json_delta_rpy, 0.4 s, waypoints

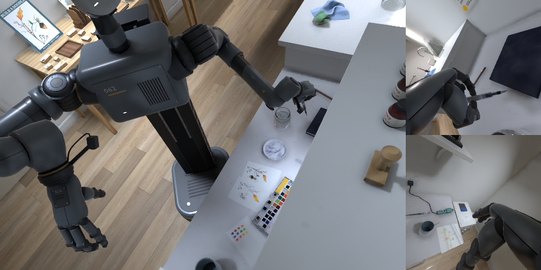R 494 -107 1258, 0 0 -100, 100 0 0, 96, tips 17 -13 122, 29 106 123, 6 107 125, -18 107 121. L 35 589 860, -26 -4 -96, 29 -96 -4, 1, tips 17 -33 108, 25 -57 109, 6 -44 69, -13 -41 62. Base. Camera 710 230 1796, -56 -9 -82, 17 96 -22

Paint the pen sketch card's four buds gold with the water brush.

{"right": {"position": {"x": 0.1, "y": -0.1, "z": 0.0}}, "left": {"position": {"x": 38.9, "y": -17.6, "z": 4.1}, "rotation": {"roll": -3.5, "pitch": 3.7, "yaw": -17.0}, "grip": 0.00, "thumb": {"thumb_x": 0.5, "thumb_y": -2.3, "thumb_z": -0.8}, "index": {"index_x": 0.1, "index_y": 2.1, "index_z": -0.9}, "middle": {"middle_x": 0.0, "middle_y": 0.0, "middle_z": 0.7}, "ring": {"ring_x": 0.1, "ring_y": -0.1, "ring_z": 0.2}}, "base": {"forward": -0.1, "left": 0.0, "turn_left": 0.0}}
